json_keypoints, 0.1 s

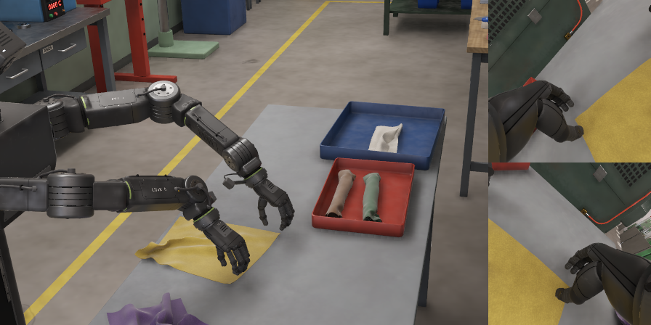R 635 38 857, 1 0 -100, 98 -19 1, 36, tips 12 15 105, 18 64 106, 3 63 105, -11 64 102, -23 66 92. L 677 243 856, 1 -1 -100, -98 19 -1, 36, tips 12 -15 104, 17 -64 105, 3 -64 105, -11 -64 102, -24 -65 92. Base. Camera 1126 -1219 1757, -30 85 -43, 95 31 -5
{"right": {"points": [633.8, 38.1, 976.7, 608.0, 43.2, 856.3, 662.8, 32.5, 857.1], "thumb": [12.4, 15.0, 104.5], "index": [18.0, 63.7, 105.8], "middle": [3.1, 63.2, 105.2], "ring": [-10.6, 63.7, 102.3], "little": [-23.2, 65.9, 92.0]}, "left": {"points": [675.2, 243.3, 976.0, 649.2, 247.9, 855.6, 704.5, 237.2, 856.4], "thumb": [12.2, -14.8, 104.3], "index": [17.5, -63.5, 105.2], "middle": [3.0, -64.0, 105.3], "ring": [-10.6, -64.3, 102.3], "little": [-23.5, -65.5, 92.0]}, "base": [0.0, 0.0, 0.000]}

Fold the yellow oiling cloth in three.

{"right": {"points": [630.0, 36.0, 971.8, 604.2, 41.2, 851.4, 658.9, 30.0, 852.2], "thumb": [12.5, 15.4, 104.5], "index": [17.9, 63.2, 105.7], "middle": [3.1, 62.7, 105.1], "ring": [-10.5, 63.2, 102.3], "little": [-23.2, 65.6, 92.0]}, "left": {"points": [672.3, 241.7, 970.8, 646.1, 246.4, 850.5, 701.6, 235.7, 851.3], "thumb": [12.3, -14.6, 104.3], "index": [17.4, -63.2, 105.1], "ring": [-10.6, -64.4, 102.3], "little": [-23.4, -65.3, 92.0]}, "base": [0.0, -0.2, 0.000]}
